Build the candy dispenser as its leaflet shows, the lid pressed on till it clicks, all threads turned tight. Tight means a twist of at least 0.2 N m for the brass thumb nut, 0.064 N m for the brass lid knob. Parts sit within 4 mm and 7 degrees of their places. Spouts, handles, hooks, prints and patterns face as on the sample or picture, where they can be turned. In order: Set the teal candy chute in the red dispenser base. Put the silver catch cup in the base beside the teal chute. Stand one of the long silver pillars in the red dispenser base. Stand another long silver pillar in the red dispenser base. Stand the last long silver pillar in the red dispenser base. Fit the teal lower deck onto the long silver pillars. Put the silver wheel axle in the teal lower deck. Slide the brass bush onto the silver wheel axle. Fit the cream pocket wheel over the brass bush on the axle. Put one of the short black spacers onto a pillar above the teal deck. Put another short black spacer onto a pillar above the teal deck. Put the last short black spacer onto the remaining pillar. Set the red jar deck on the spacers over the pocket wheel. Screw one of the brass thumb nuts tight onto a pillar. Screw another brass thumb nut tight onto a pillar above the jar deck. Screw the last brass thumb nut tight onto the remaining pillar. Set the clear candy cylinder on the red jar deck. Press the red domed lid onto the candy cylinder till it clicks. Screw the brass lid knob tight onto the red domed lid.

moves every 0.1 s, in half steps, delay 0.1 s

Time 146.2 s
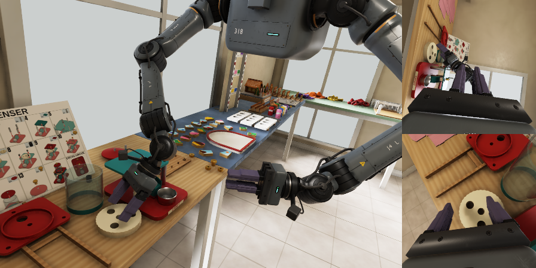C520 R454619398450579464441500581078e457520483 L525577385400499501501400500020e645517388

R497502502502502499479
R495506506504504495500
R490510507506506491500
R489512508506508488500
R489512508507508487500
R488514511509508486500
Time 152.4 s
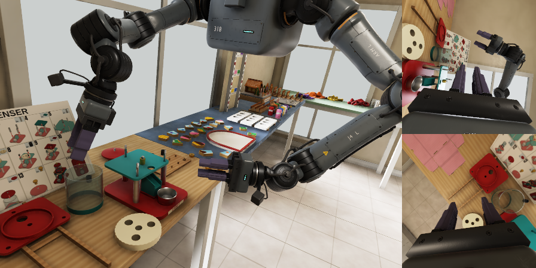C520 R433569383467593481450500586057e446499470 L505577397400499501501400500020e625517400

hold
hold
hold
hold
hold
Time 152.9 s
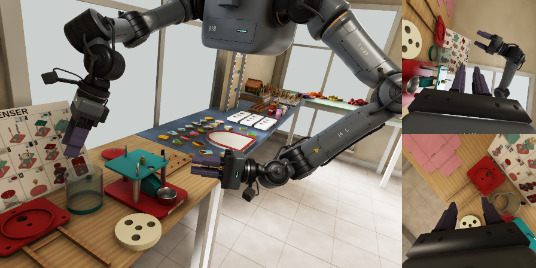C520 R430569385467593481450500586057e442499472 L502577399400499501501400500020e622517401

hold
R500506500e500506500 L500506500e500506500
R500518500e500518500 L500518500e500518500
R500534500e500532500 L500532500e500532500
R500544500e500542500 L500544500e498542501
R500552500e501546502 L500552500e495550504
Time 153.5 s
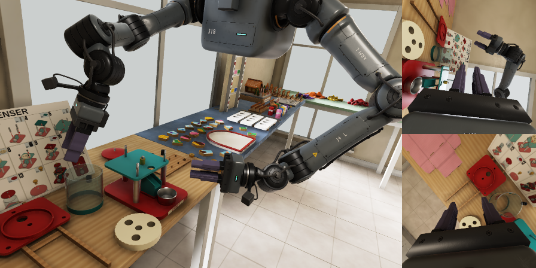C520 R430573385467593481450500586057e443503472 L502581399400499501501400500020e622521401

R500548500e501544502 L498548501e497546502
R501540502e500540500 L500540500e500540500
R502536499e500538500 L500538500e502538499
R499538498e500540500 L500538500e502538499
R500542500e500540500 L500540500e500540500
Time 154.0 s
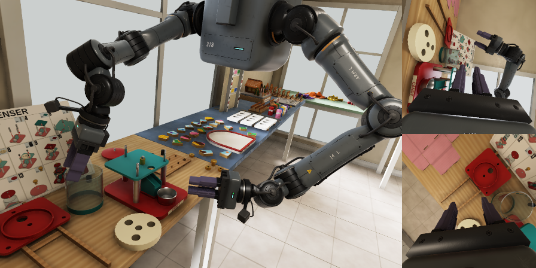C520 R430585385467593481450500586057e443515472 L502593399400499501501400500020e621533402

R500538500e500540500 L500540500e500538500
R500536500e500538500 L500538500e500538500
R500536500e500538500 L500536500e502538499
R500536500e499538498 L500536500e502538499
R500530500e499536498 L500532500e505534496
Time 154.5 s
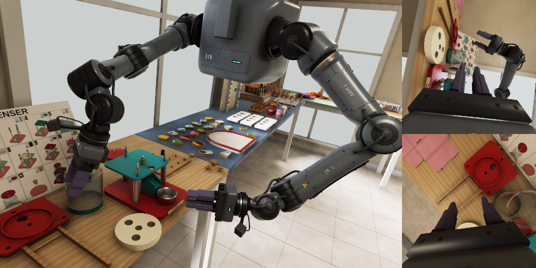C520 R430596385467593481450500586057e443525472 L502604399400499501501400500020e621544402

R500518500e499526498 L500518500e505522496
R500506500
hold
hold
hold
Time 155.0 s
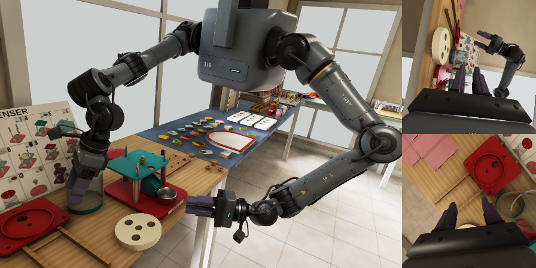C520 R430600385467593481450500586057e442531472 L502608399400499501501400500020e622549401

hold
L498504497500502500516
L495508494500506500500
L490512487500514500500
L485518481500520500500
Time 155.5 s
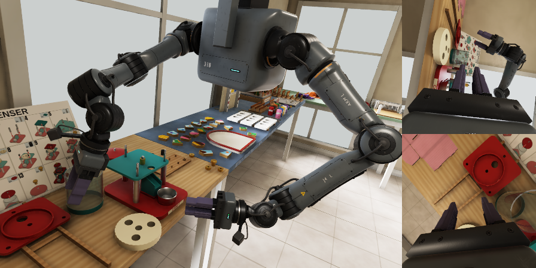C520 R430601385467593481450500586057e442531472 L502609398400499503501400500020e621549401

L478524474500528500500
L474530469499532498500
L473530465499534498500
L476530468500534500500
L478526471500528500500
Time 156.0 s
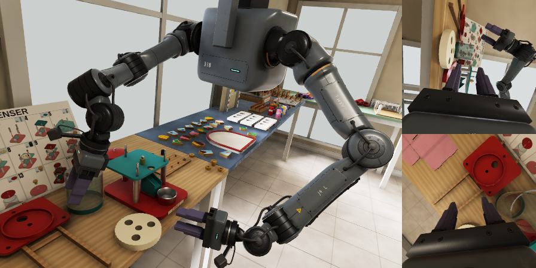C520 R430601385467593481450500586057e442531472 L496616391404500529501400500036e609552394

L483520478500522497500
L491514484500516497500
L494510489499510498500
hold
hold
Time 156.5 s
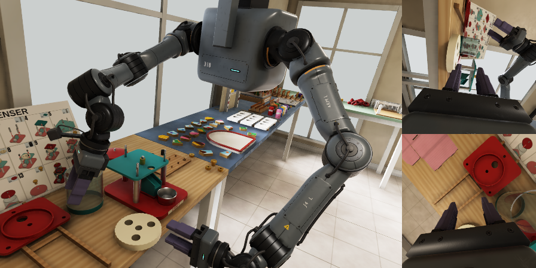C520 R430601385467593481450500586057e442531472 L492621385412500547500400500036e594554389

L500500500500500500500
hold
L500500500
hold
hold
hold
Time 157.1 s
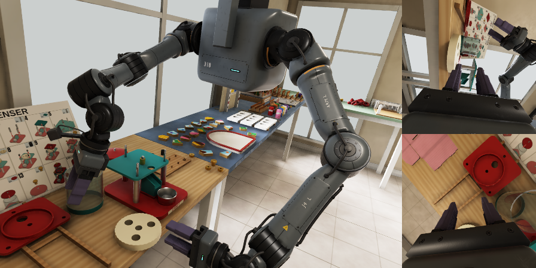C520 R430601385467593481450500586057e442531472 L492621386412500547500400500036e594554389

L500508500
L498518501
L496532501
L494542502
L492544503
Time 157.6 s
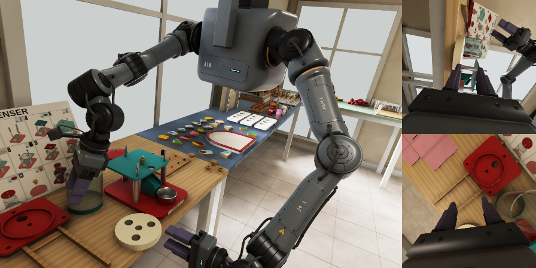C520 R430601385467593481450500586057e442531472 L491626386412500547500400500036e591557390

L491540504
L485526507
L477510510
L474502512
L475502514
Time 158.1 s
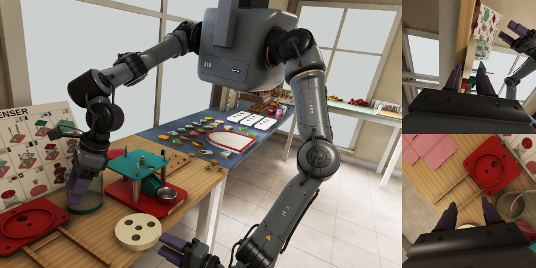C520 R430601385467593481450500586057e442531472 L487633388412500547500400500036e582562394

L478500511
L484500509
L491500504
hold
hold
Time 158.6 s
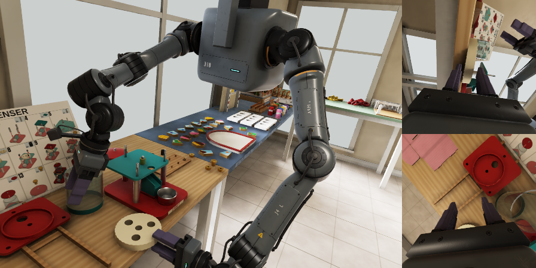C520 R430601385467593481450500586057e442531472 L483634390412500547500400500036e579563395

L502500499500500500473
hold
L500500500
hold
hold
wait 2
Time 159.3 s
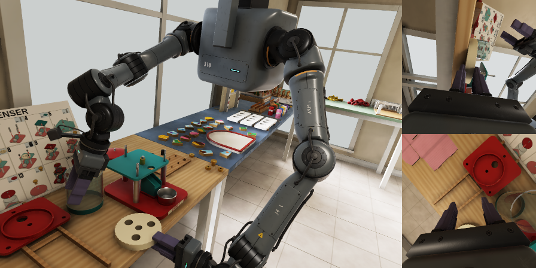C520 R430601385467593481450500586057e442531472 L483634390412500547500400500020e579563395

hold
L500494500
L500488500
L500476500
L500470500
L500476500
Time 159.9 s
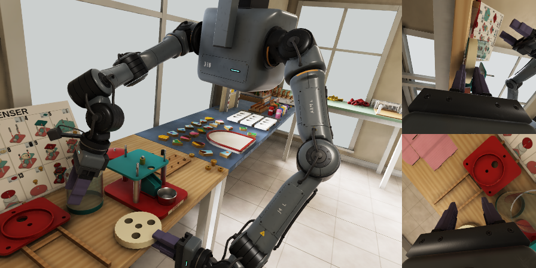C520 R430601385467593481450500586057e442531472 L483631390412501547499400500019e582561393

L500484500
L500490500
hold
hold
hold
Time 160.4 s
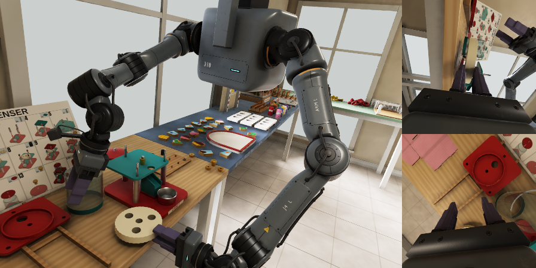C520 R430601385467593481450500586057e442531472 L483627390412501547499400500019e585559391

hold
L500488500
L500474500
L499456498501500502500
L499436498
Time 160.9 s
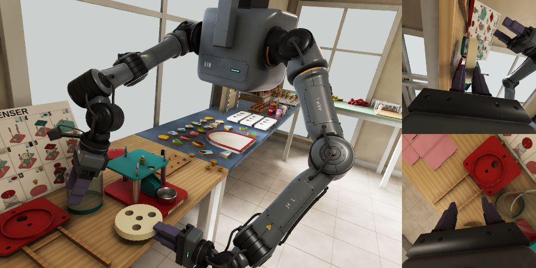C520 R430601385467593481450500586057e442531472 L483624390412501547499400500019e587558390

L500414500
L501400504
L497398520
L492404539
L487420565502502503500
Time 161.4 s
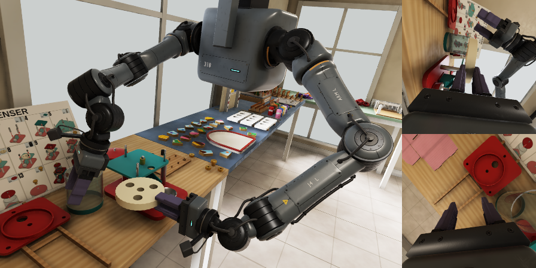C520 R430601385467593481450500586057e442531472 L482599393412501547499400500019e600546385

L484438585
L481458597501502504500
L481470600
L480474603501502502500
L480476603501504502500
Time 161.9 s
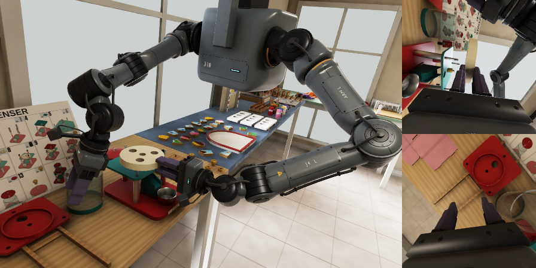C520 R430601385467593481450500586057e442531472 L478586417412500548500400500019e606543385

L479484601e482524509
L482498595
L489524564
L494548532501502502500
L498546511
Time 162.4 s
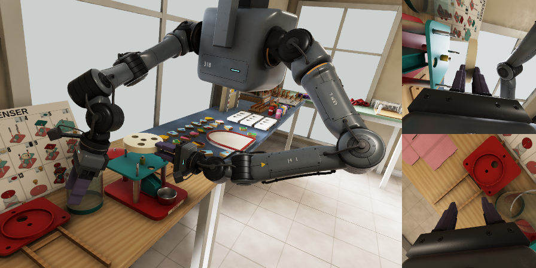C520 R430601385467593481450500586057e442531472 L474587440413499549501400500019e602551389

L498528501
L502514499
hold
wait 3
L499500498
L499504498
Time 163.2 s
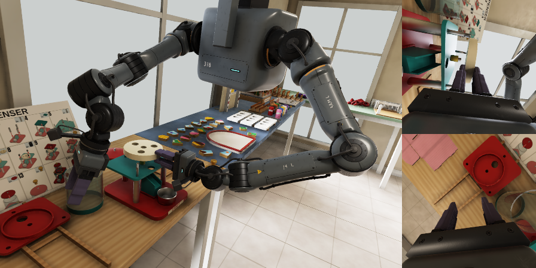C520 R430601385467593481450500586057e442531472 L474593441413499550501400500019e600554391

L498508501
L498510501
L500510500
L502508499
L500508500
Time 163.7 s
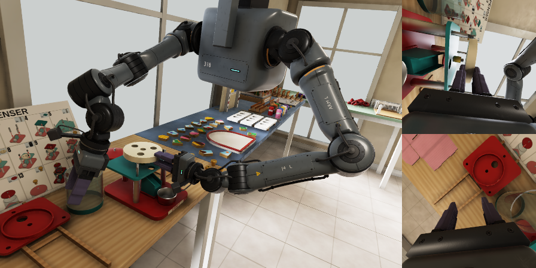C520 R430601385467593481450500586057e442531472 L473596441413499550501400500019e599555392

L499508498
L499510498
L500510500
L498508501
L498508501
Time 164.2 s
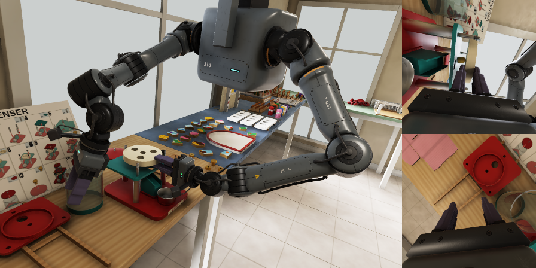C520 R430601385467593481450500586057e442531472 L473598440413499550501400500019e598556392

L500508500
L502508499
L500506500
L500502500
hold
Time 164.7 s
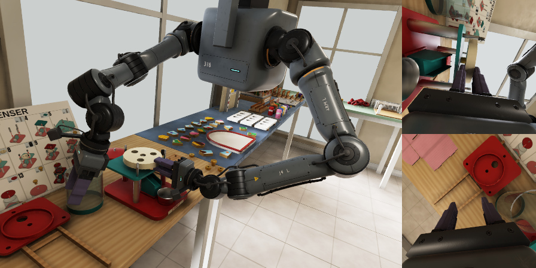C520 R430601385467593481450500586057e442531472 L473601441413499550501400500019e598557393

hold
hold
L500502500
L500506500
L500508500
L500510500
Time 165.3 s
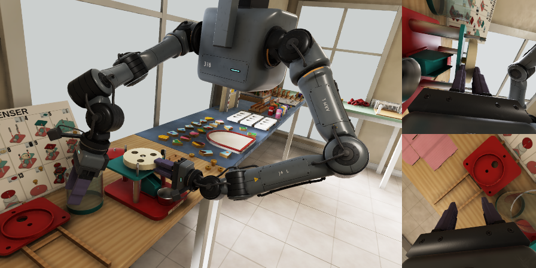C520 R430601385467593481450500586057e442531472 L474602441413499550501400500019e597557393

L500510500
L498508501
L497506500
hold
L502500499
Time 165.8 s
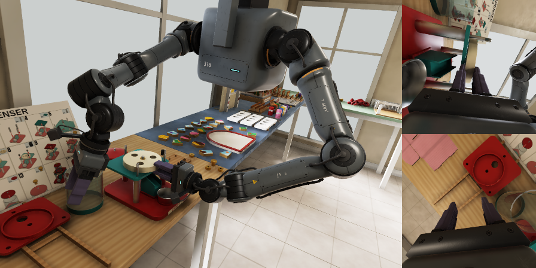C520 R430601385467593481450500586057e442531472 L473604441413499550501400500019e596558394

hold
hold
L500500500500500500511
hold
hold
hold
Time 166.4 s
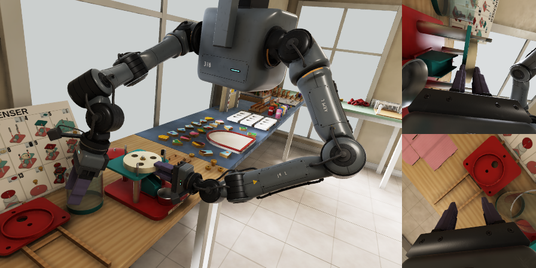C520 R430601385467593481450500586057e442531472 L474605441413500550500400500019e597558394

hold
hold
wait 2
L506500495
L517500489
L534500482
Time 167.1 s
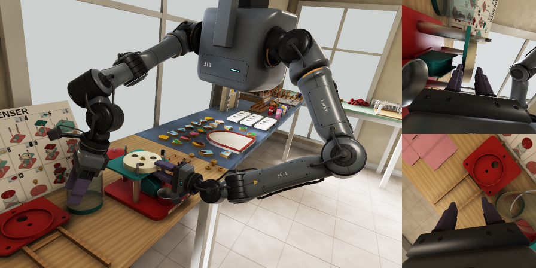C520 R430601385467593481450500586057e442531472 L474604440413499550501400500030e597558394

L543500477
L537500479
L525498486
L511500494
hold
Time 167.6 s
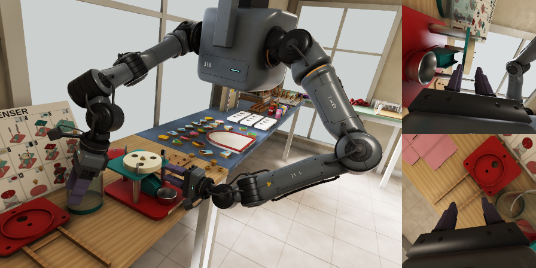C520 R430601385467593481450500586057e442531472 L483604435413499550501400500030e604553392

L500500500
hold
hold
R500492500e500492500 L500492500e499492498
R500480500e500480500 L498480501e499478498
R499466498e500466500 L499466498e499466498
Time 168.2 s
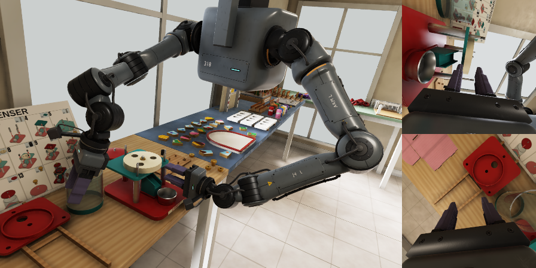C520 R430599385467593481450500586057e442530472 L483603435413499550501400500030e604553392

R500456500e500458500 L500456500e502458499
R500448500e499454498 L500448500e503454498
R500452500e500456500 L500454500e502456499
R500458500e500458500 L500458500e500458500
R500460500e500458500 L500460500e500458500
